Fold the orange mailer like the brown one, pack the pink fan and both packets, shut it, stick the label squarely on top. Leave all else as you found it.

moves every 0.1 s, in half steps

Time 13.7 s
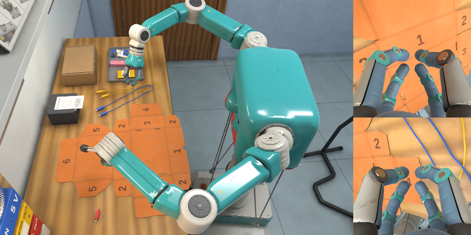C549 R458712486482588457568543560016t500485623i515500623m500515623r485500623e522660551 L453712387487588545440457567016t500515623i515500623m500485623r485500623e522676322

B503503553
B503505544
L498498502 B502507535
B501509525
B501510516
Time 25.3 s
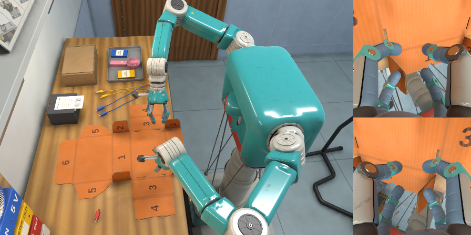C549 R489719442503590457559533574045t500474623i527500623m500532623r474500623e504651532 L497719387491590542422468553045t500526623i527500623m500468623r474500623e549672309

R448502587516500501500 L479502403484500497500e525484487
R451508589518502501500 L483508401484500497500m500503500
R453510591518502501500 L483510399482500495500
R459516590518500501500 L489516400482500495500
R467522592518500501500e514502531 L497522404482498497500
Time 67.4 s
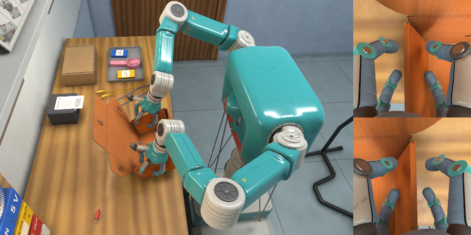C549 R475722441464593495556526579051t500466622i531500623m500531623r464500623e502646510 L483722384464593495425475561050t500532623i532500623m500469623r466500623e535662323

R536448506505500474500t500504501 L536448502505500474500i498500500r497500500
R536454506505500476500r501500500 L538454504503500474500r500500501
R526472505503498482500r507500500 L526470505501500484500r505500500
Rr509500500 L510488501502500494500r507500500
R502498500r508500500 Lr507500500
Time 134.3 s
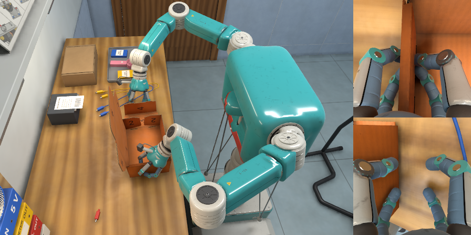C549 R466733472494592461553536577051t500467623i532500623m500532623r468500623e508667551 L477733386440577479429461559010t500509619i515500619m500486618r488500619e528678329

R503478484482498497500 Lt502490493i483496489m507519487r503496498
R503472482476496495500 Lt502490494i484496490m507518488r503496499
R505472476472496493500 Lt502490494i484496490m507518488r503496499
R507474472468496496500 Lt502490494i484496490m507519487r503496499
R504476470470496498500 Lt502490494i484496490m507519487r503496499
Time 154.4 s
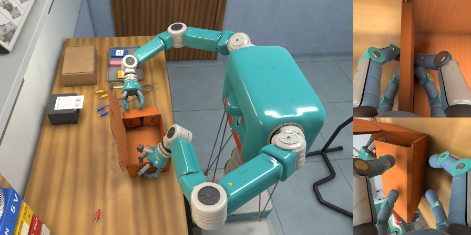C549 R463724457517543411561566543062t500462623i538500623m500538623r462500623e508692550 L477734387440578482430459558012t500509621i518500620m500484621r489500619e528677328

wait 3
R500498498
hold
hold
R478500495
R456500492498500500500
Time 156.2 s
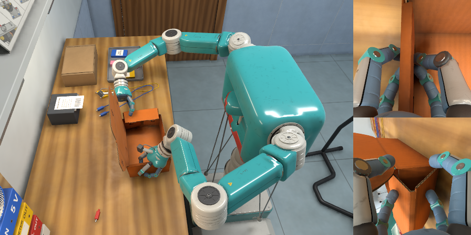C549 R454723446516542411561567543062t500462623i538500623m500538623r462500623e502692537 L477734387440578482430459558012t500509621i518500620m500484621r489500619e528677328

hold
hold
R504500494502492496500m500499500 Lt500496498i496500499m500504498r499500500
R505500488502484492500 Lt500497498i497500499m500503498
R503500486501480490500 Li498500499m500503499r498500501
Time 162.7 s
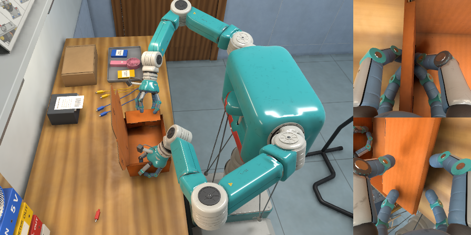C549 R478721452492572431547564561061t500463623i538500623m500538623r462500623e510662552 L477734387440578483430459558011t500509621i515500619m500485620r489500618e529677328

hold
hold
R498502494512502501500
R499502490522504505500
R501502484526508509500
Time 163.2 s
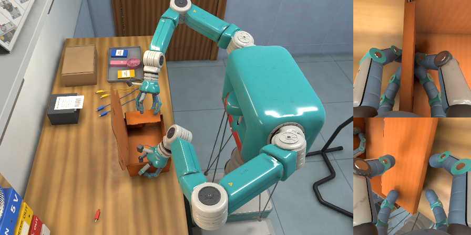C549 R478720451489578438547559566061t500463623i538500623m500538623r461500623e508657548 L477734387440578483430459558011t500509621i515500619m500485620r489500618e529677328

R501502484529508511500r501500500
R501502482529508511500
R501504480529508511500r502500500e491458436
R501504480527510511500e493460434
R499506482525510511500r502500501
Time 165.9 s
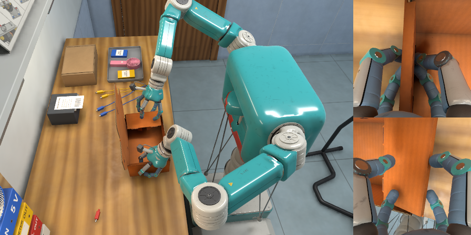C549 R479719446474590466548543576062t500463623i538500623m500538623r462500623e506642528 L477734387440578483430459558011t500509621i515500619m500485620r489500618e529677328

R500508494508502504500
R501508488510502505500
R501506486508502506500
R501506486506502504500
hold
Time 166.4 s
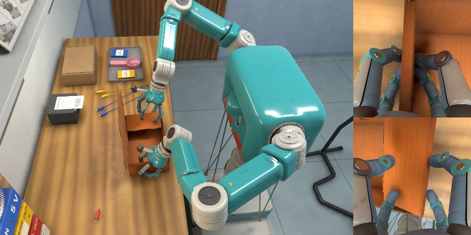C549 R479719444470591471548541578062t500463623i538500623m500538623r462500623e506641523 L477734387440578483430459558011t500509621i515500619m500485620r489500618e529677328

R500506494502500502500
hold
hold
Rm500495499 L500522496t500486491i485500491m500517490r514500491
L500526496t500488493i487500493m500515492r511500493
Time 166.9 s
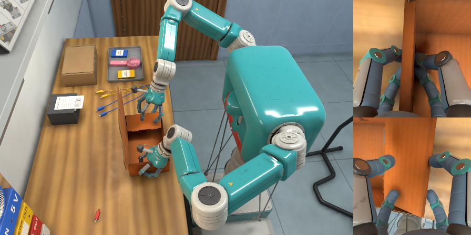C549 R479719444469591472548541578062t500463623i538500623m500538623r462500624e506640523 L477734387440578483430459558011t500509621i515500619m500485620r489500618e529677328

L500528496t500490494i489500494m500513493r509500495
R498506498 L500532496i491500495m500511494r508500495
Rr501500500 L500534496t500491495i492500496m500510495r507500496
L500536496t500492495r506500497
Li493500496m500509495
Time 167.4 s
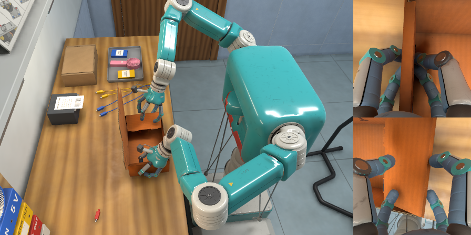C549 R479719444469591472548541578062t500463623i538500623m500538623r462500623e506641523 L477734387440578483430459558012t500510621i516500620m500485620r490500618e529678328

Lt500492496i493500497m500509496
Lr505500498
Rr501500500 L500536494i493500497m500508496
hold
Rm500495500
L500536494498500506500t500491495i491500496m500511495r507500496
Rr501500500 L502532496500502500500t500489493i488500494m500513493r509500494
L504530496502506492500m500514493r510500494
L502530496503504490500
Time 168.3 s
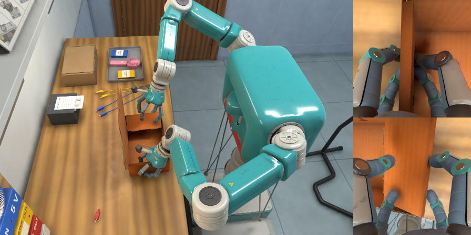C549 R479719444469591472548541578062t500463623i538500623m500538623r462500623e506641523 L477734387443580485429461559011t500509621i516500620m500485620r490500618e529677327

L502530496503502488500
L504532496503502488500
Rr502500500 L504532496503502488500
Rm500494499 L504532496503502490500
hold
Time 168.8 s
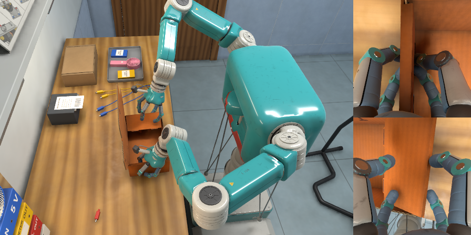C549 R479719444469591472548541578062t500463623i538500623m500538623r462500623e506641523 L477735387448584486427465559011t500509620i516500619m500485620r490500618e529677328

hold
L506536496504502492500
L506538496503502490500
L506540496t500491495i489500495m500513494r509500496
L506544496501502490500
Rr503500500 L506546496
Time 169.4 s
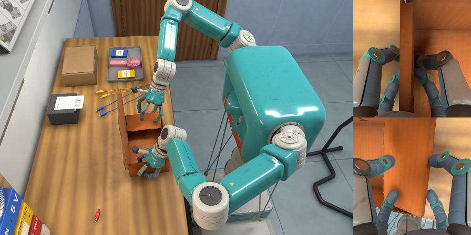C549 R479719444469591472548541578062t500463623i538500623m500538623r462500623e506641523 L477735387450585486427466559011t500509620i516500619m500485620r490500618e529677328

L506544496504502492500
L506544496504502492500
hold
R496500498 L496500498500500500500
Rm500494500
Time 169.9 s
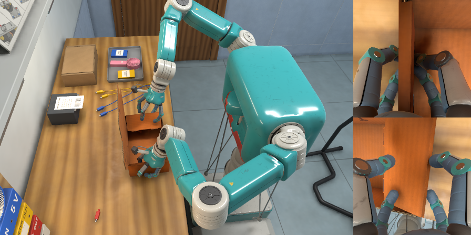C549 R479719444469591472548540578062t500463623i538500623m500538623r462500623e506641523 L477735387451586485426468559011t500509620i516500620m500485620r490500619e528677328

hold
hold
hold
R502506496 Lt500493496i492500496m500510495r506500496
R502508494m500494499 L502502500t500498499i497500499m500503499r502500499
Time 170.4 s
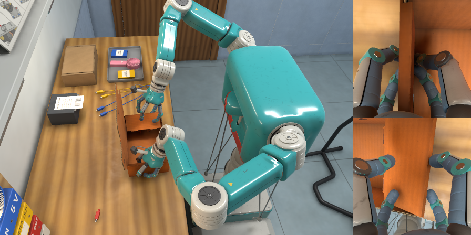C549 R479719443469591472548540578062t500463623i538500623m500538624r463500623e506640523 L477735387451586486426467559011t500509620i516500620m500484620r490500619e529677328

L502500500t500501500i501500500m500499500r499500500
R500508496 Lt500502500i502500500m500498500r498500500
L502500500t500502500i502500500m500498500r497500500
hold
Rm500495499
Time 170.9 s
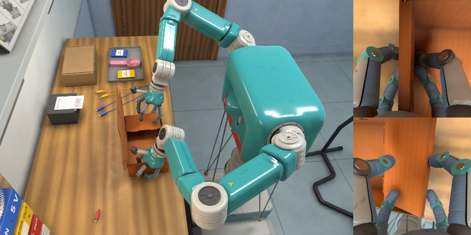C549 R479719443469591472548540578061t500463623i538500623m500537623r462500623e506641523 L477735387451586486426467559017t500512621i519500620m500482621r487500619e529677328

Rr502500501 L500498500502502502500
L502492496504504506500
L504484494505506512500r501500500
L504480496503504516500
L504482498499502518500t500501503i506500503m500496502r495500505
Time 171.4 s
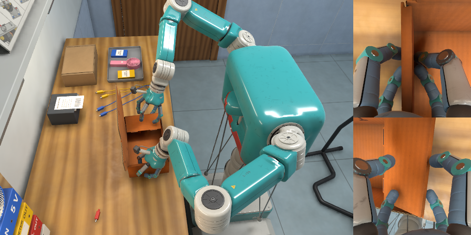C549 R479719443469591471548541578061t500463623i538500623m500537623r462500623e506641523 L477733386444582489430460560018t500512621i520500621m500480621r487500619e530676325

L502484500499502516500t500500503r496500505
L502488500499502514500t500499501r498500503
Lt500495500r503500501
Lt500495500r505500500
Lt500499500r505500500
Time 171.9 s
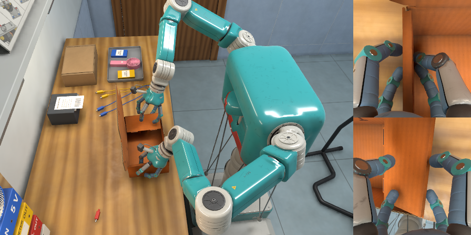C549 R479719443469591471548541578061t500463623i538500623m500537623r462500623e506641523 L477731387437577488434456561019t500510624i525500623m500477623r486500623e531676324

Lt500501500r506500500
Rm500496500 Lr506500500
Lr506500500
L502498498500500502500t500497499i496500499m500503499r504500498
Lt500493496i490500496m500509496r509500494
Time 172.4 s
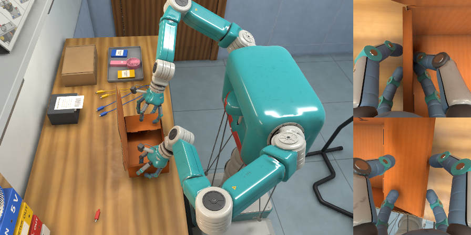C549 R479719443469591471548541578061t500463623i538500623m500537623r462500623e506641523 L477731387437577488434455561019t500510623i524500623m500478623r491500624e531676324

Lt500489494i485500494m500514494r514500490
Li487500495m500513495r514500491
Rm500497499r503500500 L500498500i490500496m500511496
L500502500m500510496
L500508498502500500500i491500496
L500514498504500500500
L500520498
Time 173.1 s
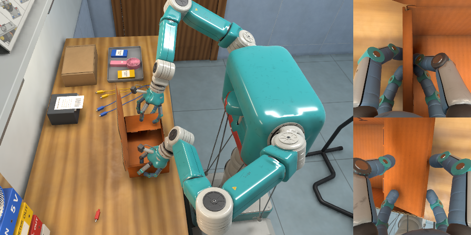C549 R479719443469591471548541578061t500463623i538500623m500537623r462500623e506641522 L477731386437577489434454560012t500507622i519500621m500482621r493500622e531677324

Rm500497500 L500526500m499510496r511500494
L500532500500502500500i491500496r512500492
L500536500
L500538500
L502538498
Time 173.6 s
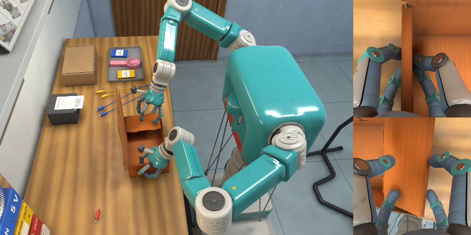C549 R479719443469591471548541578061t500463623i538500623m500538623r462500623e506641522 L477732387437576488433455559012t500507622i519500621m500482621r494500621e531678325

L502538498
hold
hold
hold
L502534496504506502500t500494496i492500497m500509496r509500495
Rr502500501 L502536494506508504500t500495497i493500498m500508497r508500496
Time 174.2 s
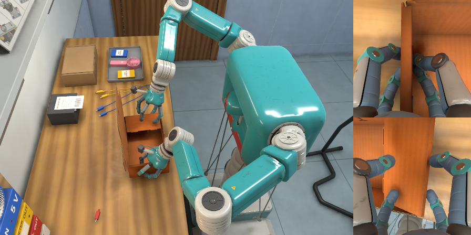C549 R479719443469591471548541578061t500463623i538500623m500537623r462500623e506641522 L477733387437577487433455559012t500507622i519500621m500481621r494500621e531678325

L504538494508508504500i494500499m500507498r507500497
R498508500502500500500m500498500 L504540492508508502500t500496498i495500498m500506498r506500497
Li495500498r506500497
L502540492i495500498m500506498
L502540492506510506500r505500497
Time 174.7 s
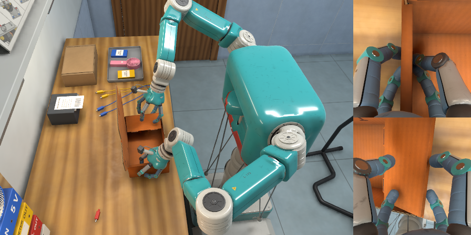C549 R479719443469590471548541577061t500463623i538500623m500538623r462500623e506641523 L477733387438578489433455559013t500507622i520500621m500481621r494500621e531679324

Rr502500500 Li496500499
Lm500506499r505500498
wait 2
Lt500497498
L501536490m500506498
L501538488507512512500
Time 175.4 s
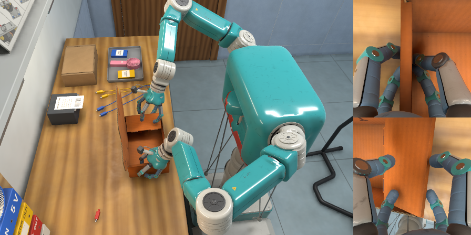C549 R479719443469590471548541577062t500463623i538500623m500538623r462500623e506641523 L477734387439578489433455559014t500507622i521500622m500480622r493500621e531679324

L503538486509514514500
L503540484509514512500
Rr504500500 L503542484509514512500m500506498
L503544484509514512500
Rr505500500
hold
Rr506500500
Rm500499500
hold
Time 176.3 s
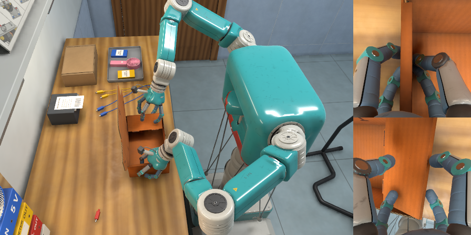C549 R480719443469591470548541577061t500463623i538500623m500537623r460500623e506641523 L477734387438578491434454560015t500507621i521500622m500480622r494500621e532679323

Rr507500500 L503542484509512510500
L503534488504510504500
L502524492502508498500t500497499i496500499m500504499r504500498
R496506500m500499500r507500501 L502512494504508494500t500499500i499500500m500501500r501500500e508494492
L500502494504506492500t500501500i501500500m500498500r499500500
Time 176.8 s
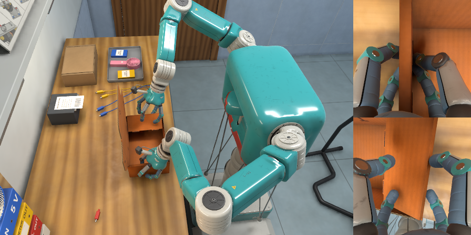C549 R479719443470591471548541578061t500463623i538500623m500538623r462500623e506641523 L478734387445583490431461561015t500508622i521500622m500480622r493500622e531677325

L496496492506504492500t500502500i503500500m500497500r498500500
Rm500499499r506500500 L498494494506504492500t500503499i504500500m500496500r497500499
L500492496504504496500t500504499i505500500m500495500r496500499
Lt500513500i507500500m500493500r485500500
Rr504500499 L500496498502502500500t500512502i504500501m500496501r484500501
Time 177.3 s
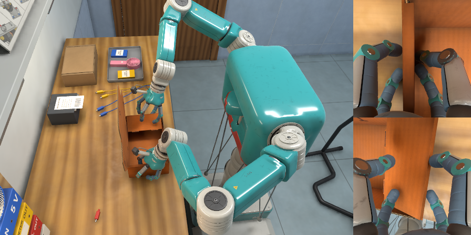C549 R479719443469591471548541578062t500463623i538500623m500538623r464500624e506641523 L478733386449586492429463561031t500517622i527500622m500474622r483500622e532675324

L500496500i501500501m500499501r486500501
Li497500501m500503501r495500501
Rr503500500 Li496500500
Lt500501500m500503500r502500500
Rm500498500r503500500 Li498500500
Lr501500500
hold
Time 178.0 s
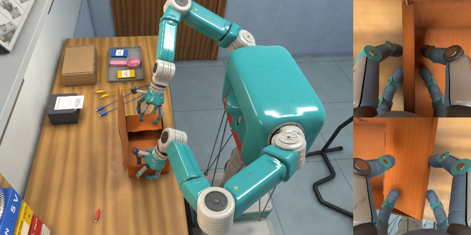C549 R479719443469591471548541578062t500463623i538500623m500538623r463500623e506641523 L478733386449586493430463561035t500524623i524500623m500476623r476500623e532675323

Rm500498501r502500500 L500496500t500504500i504500500m500496500r496500500
L496486496500500496500t500506500i506500500m500494500r494500500
L496474492502500492500i505500500
L506458496503500484500m500497500
L516448501503500476500
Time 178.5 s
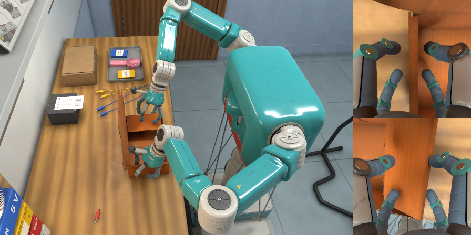C549 R479719443469591471548541578062t500463623i538500623m500538624r463500623e506641523 L478728385455589494427467560046t500529623i529500623m500471623r471500623e533671323

L524444503505500474500
Rm500498499r502500500 L532448502505502474500
L536452500505500474500
Rr501500501 L538458498503500472500
L539478488502500470500
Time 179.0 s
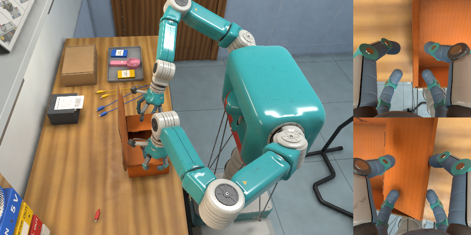C549 R479719443469591471548541578062t500463623i538500623m500538623r463500623e506641522 L488714385482598498421487560046t500530623i529500623m500471623r470500623e534663323

L535498478505500472500
L521512481503500482500
L508516494
L502514500
L500510502
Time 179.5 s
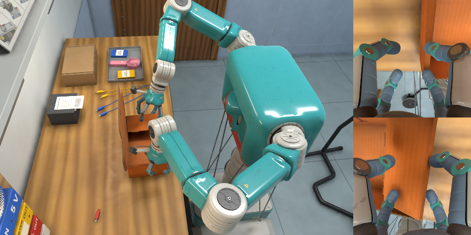C549 R479719443469591471548541578061t500463623i538500623m500538623r463500623e506641523 L492718382493600500420495560046t500530623i529500623m500471623r470500623e535665321

L502512502
Rr501500501 L500516500
L500524498r498500502
Rm500499500 L498530496
Rr499500500 L498532496r497500504
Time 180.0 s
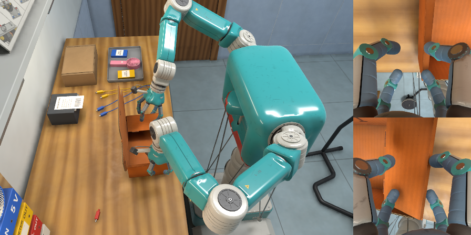C549 R479719443469590471548541577061t500463623i538500623m500538623r463500624e506641522 L493718383492600501420493560046t500530623i529500623m500471623r472500620e536666321

Rr499500500 L498534496r496500505
hold
L498534494r495500506
Lr494500506
Rr498500500 Lr493500506
Lr492500507
Lr491500507
Lr490500508
Lr489500508
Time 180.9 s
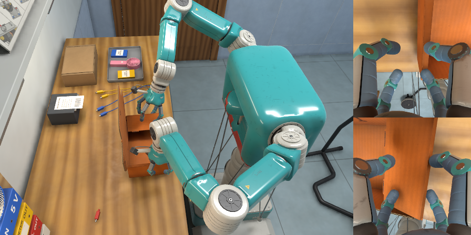C549 R479719443469590471548541577062t500463623i538500623m500538623r463500623e505641522 L493718383493600503421493560046t500530623i529500623m500471623r474500620e536666320

Rr498500501 Lr488500508
Lr486500507
Lr485500507
Lr484500507
Lr484500507
Lr483500507
hold
Rr500500501 Lr483500507
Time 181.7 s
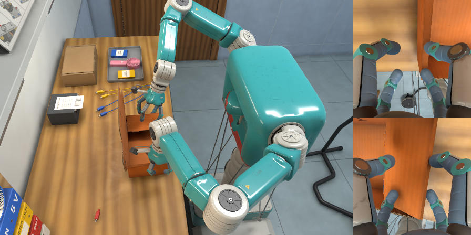C549 R479719443469591471548541578062t500463623i538500623m500538623r461500623e506641522 L493718383493600503421493560046t500530623i529500623m500471623r474500621e536666320

R496504500496498500500 L498534492496498500500r482500507
R498500500482494501500 L498528492504498502500
R494498498472492503500t500502500i497500500m500497500r503500500 L500524492512500503500r482500507
R486494497472492507500t500506499i491500498m500491498r509500498 L500524492520502505500r482500506
R480492493481492511500t500510498i486500497m500486497r515500496 L502524492524502505500r482500505
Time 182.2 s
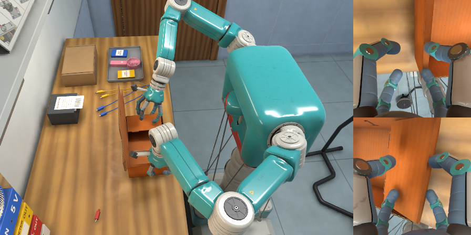C549 R478719443468585457544553573060t500463623i537500623m500538623r462500624e506645531 L493718382492599512421486560046t500530623i529500623m500471623r473500623e540668316

R475494489493496514500t500512497i483500495m500481495r518500495 L502526494526502505500r482500504
R473500487505504518500i488500496m500486496r512500496 L502526496526502505500
R475510485517512519500t500495502i507500503m500503502r493500503 L502524498524502505500e533518472
R479516485523518519500m500507503r489500504e488492433 L504522500518500505500
R485524489525520519500t500493502m500509503r488500504e490494424 L504520502508500502500
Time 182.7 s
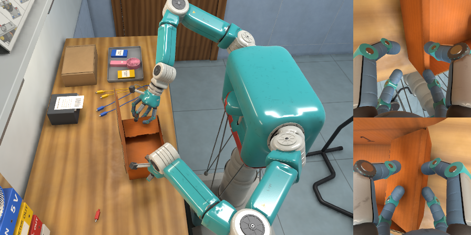C549 R471720440452580463537556574047t500470623i528500622m500530623r473500622e504646523 L492720381488591540423466554046t500530623i529500623m500471623r468500625e550672308

R492528492525520521500i505500501r492500502 Lr486500502
R498528496525522521500r494500501 Lr487500502
R500524496521518515500t500505500i499500500m500499500r505500500
R500522498514512507500m500498499 Lr493500501
R500518502508508504500i499500499 Lr495500501
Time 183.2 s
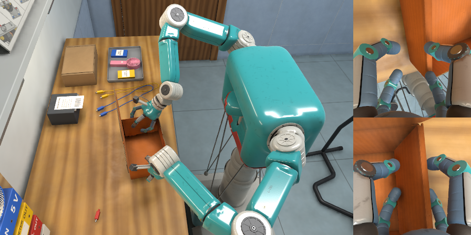C549 R469727439437577489542546578051t500471623i532500624m500535624r469500624e502647506 L492720381488590542423465553046t500530623i529500623m500471623r463500625e550673308

R500516504t500505500r507500499 Lr497500501
R500512504t500505500r506500499 Lr499500501
R500510506t500505500r501500499 Lr500500501
R498506506t500505500r499500500 Lr501500501
R498502506t500505500 Lr502500501
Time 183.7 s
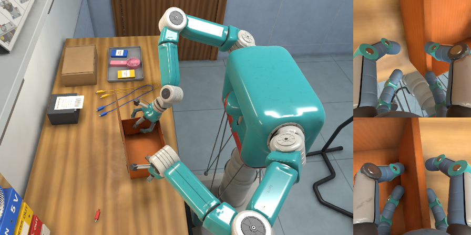C549 R469730440436577491543546578042t500478623i532500623m500534623r474500623e501649505 L492720381488590542423465553046t500530623i529500623m500471623r464500624e550673308

R500500504t500505500 Lr503500500
R500500504t500501500 Lr505500500
Rt500503498i495500499m500494499r506500498 Lr506500500
R500500504t500507496i489500497m500488497r511500496 Lr506500500
Rt500511495i484500495m500483495r516500494 Lr507500500
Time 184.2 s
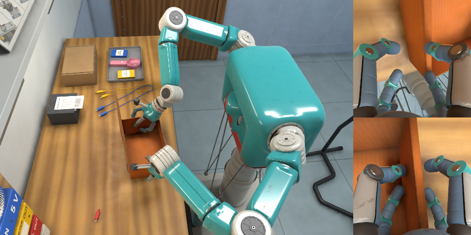C549 R469730441436576491543546578038t500480623i530500622m500531623r475500622e501649506 L492720381488590542423465553046t500530623i529500623m500471623r465500624e550673308

Rt500508496i489500497m500489497r511500496 L500512500r507500500
R500498500t500503499i496500499m500496499r504500499 Lr507500500
Ri499500500r498500501
Rt500504499i496500499m500495498r500500501 Lr507500500
Rr504500499 Lr507500500
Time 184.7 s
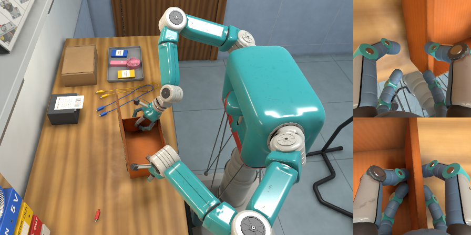C549 R469731442436576491543546578023t500487620i521500620m500523621r485500619e501649506 L493721382489590541423466554046t500530623i529500623m500471623r468500623e550673308

R500498498t500504499i495500499m500494498 Lr508500500
Rt500505499i494500498m500492498r505500498
Rt500505498i492500497m500490497r505500498
Rt500506497i490500496m500489496r506500497 Lr508500499
Lr509500499
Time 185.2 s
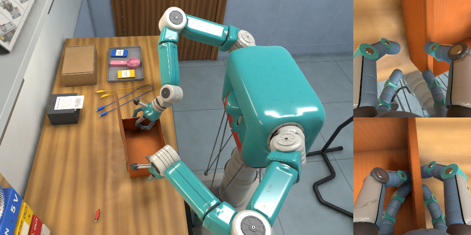C549 R469731442436576491543546578017t500490620i519500620m500521620r490500618e501649506 L493721382489590541423466554046t500530623i529500623m500471623r469500624e550673308

Rt500506498i489500496m500488496r505500498
Rt500504499i493500497m500492497r503500499 Lr504500499
Rt500501500i498500499m500498499r501500500 Lr497500500
Rt500499500i501500500m500501500r499500500 Lr494500500
Rt500498499i502500500m500502500r498500500
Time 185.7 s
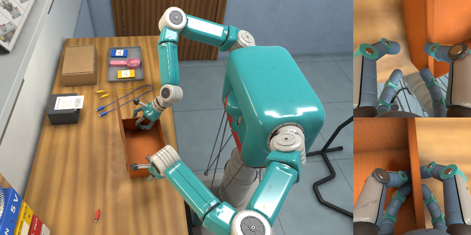C549 R469731442436576491543546578016t500491620i518500620m500521621r492500618e501649506 L492721382488590541423465554045t500529623i529500623m500471623r474500623e550673308

Ri501500500
Lt500501501
hold
Ri499500499m500499499
Rt500501500 Lt500502501
Rm500498499
R500498498500498500500i498500499
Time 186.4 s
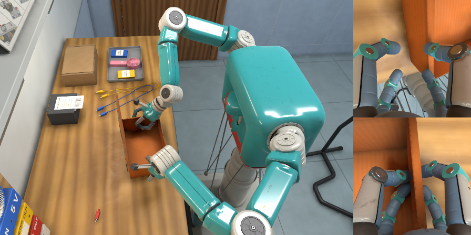C549 R469731442436576491543546578019t500489620i520500620m500523620r490500617e501649506 L492721381487590541423465554045t500529623i529500623m500471623r471500623e550673308

R494498498502492500500
R486498499502486500500t500495503i504500503m500503502r492500505
R480498499500488500500t500498501i499500501m500498500r497500503
R482498499498494500500t500501500i495500499m500495499r502500500
R488498499498498500500t500504498m500493498r506500497
